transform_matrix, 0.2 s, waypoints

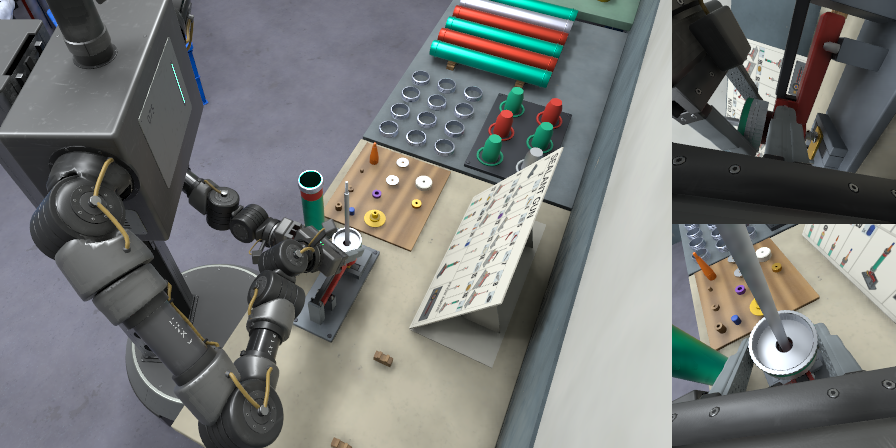R 446 -39 115, 56 60 -57, 73 -68 1, 65. L 401 -55 79, 90 -43 0, 0 0 -100, 0. Base. Camera 472 -694 1109, -4 58 -82, 100 4 -2
right matrix: 0.383 0.732 0.564 0.446 0.418 -0.682 0.600 -0.039 0.824 0.006 -0.567 0.115; gripper: 0.065
left matrix: -0.428 -0.001 0.904 0.401 -0.904 0.000 -0.428 -0.055 0.001 -1.000 -0.001 0.079; gripper: 0.000
base: 0.000 0.000 0.000

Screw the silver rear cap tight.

right matrix: 0.439 0.643 0.627 0.443 0.368 -0.765 0.528 -0.040 0.820 -0.001 -0.572 0.114; gripper: 0.080
left matrix: -0.427 -0.002 0.904 0.401 -0.904 0.000 -0.427 -0.055 0.001 -1.000 -0.002 0.079
